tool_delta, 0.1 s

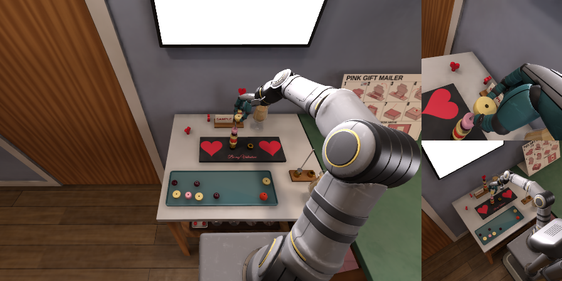R 106 481 529, -26 96 -14, -45 1 89, 15, tips 13 21 104, 12 59 106, 5 36 57. Base. Head -1 50. Camera 696, 0 76 65, 100 0 0

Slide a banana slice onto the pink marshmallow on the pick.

R501509507499500500485t500505499i501495498m500500500 B500500500
